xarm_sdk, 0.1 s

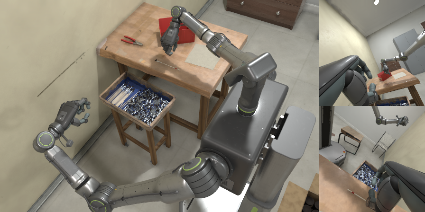R 672 -524 323, 0 0 -100, 0 100 0, 5, tips 20 39 128, 21 72 130, 7 51 89, -12 48 79, -26 47 70. L 680 183 550, -9 -72 -69, -21 69 -69, 6, tips 21 -39 129, 21 -73 130, 7 -52 89, -12 -48 79, -26 -47 71. Camera -52 648 1601, 36 -49 -80, -85 -53 -6
right.set_servo_cartesian([671.9, -524.2, 323.5, 179.9, 0.1, 179.8])
right.set_gripper_position(35)
right.move_thumb(20.2, 39.3, 127.7)
right.move_index(21.5, 72.0, 129.8)
right.move_middle(7.3, 51.5, 88.6)
right.move_ring(-11.6, 47.8, 78.5)
right.move_little(-25.8, 46.6, 70.4)
left.set_servo_cartesian([680.5, 183.0, 550.2, -134.7, -12.1, -175.1])
left.set_gripper_position(42)
left.move_thumb(20.6, -38.9, 128.6)
left.move_index(21.1, -73.2, 130.0)
left.move_middle(7.5, -51.6, 88.6)
left.move_ring(-11.8, -47.8, 78.7)
left.move_little(-25.6, -46.8, 71.1)

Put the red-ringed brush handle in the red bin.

right.set_servo_cartesian([671.6, -524.3, 295.5, 179.9, 0.2, 179.8])
right.set_gripper_position(38)
right.move_thumb(20.1, 39.5, 127.6)
right.move_index(21.4, 72.0, 129.8)
right.move_middle(7.3, 51.6, 88.8)
right.move_ring(-11.6, 47.9, 79.3)
right.move_little(-25.5, 46.6, 70.5)
left.set_servo_cartesian([680.4, 183.9, 521.8, -134.7, -12.1, -175.1])
left.set_gripper_position(43)
left.move_thumb(20.5, -38.8, 128.6)
left.move_index(21.2, -73.7, 129.7)
left.move_middle(7.3, -52.4, 88.4)
left.move_ring(-11.8, -48.6, 78.7)
left.move_little(-25.4, -46.8, 71.2)
